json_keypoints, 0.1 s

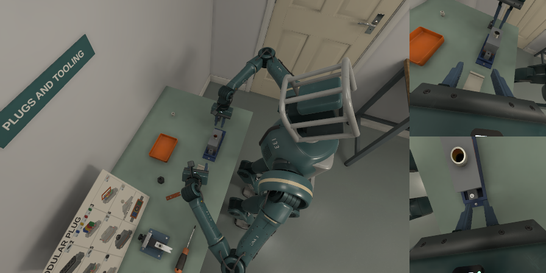R 386 -154 77, 1 27 -96, 100 -2 0, 26. L 403 138 129, 14 -81 -58, -98 -17 1, 63. Base. Camera 257 521 1096, 15 -48 -86, -94 -33 2
{"right": {"points": [385.7, -186.7, 192.2, 363.6, -153.6, 76.7, 409.4, -154.7, 76.7]}, "left": {"points": [386.7, 235.0, 198.6, 362.4, 131.1, 129.8, 444.0, 145.5, 129.1]}, "base": [0.0, 0.0, 0.000]}

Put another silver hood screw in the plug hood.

{"right": {"points": [403.2, -217.8, 186.0, 380.1, -204.4, 66.8, 425.9, -204.8, 66.7]}, "left": {"points": [387.7, 271.3, 194.2, 363.4, 167.3, 125.5, 445.0, 181.7, 124.8]}, "base": [0.0, 0.2, 0.000]}
